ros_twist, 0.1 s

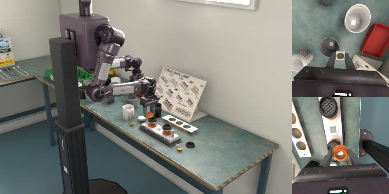R 316 -235 130, 0 0 -100, -100 -1 0, 53. L 509 129 130, 0 0 -100, 98 22 0, 29. Base. Camera -854 -1584 1018, 59 70 -40, 76 -65 0

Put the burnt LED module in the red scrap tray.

right_twist: {linear: {x: -0.002, y: 0.004, z: 0.001}, angular: {x: 0.00, y: 0.00, z: 0.00}}
right_gripper: {position: 0.044}
left_twist: {linear: {x: 0.000, y: 0.000, z: 0.000}, angular: {x: 0.00, y: 0.00, z: 0.00}}
left_gripper: {position: 0.021}
cmd_vel: {linear: {x: -0.003, y: 0.211}, angular: {z: -0.01}}
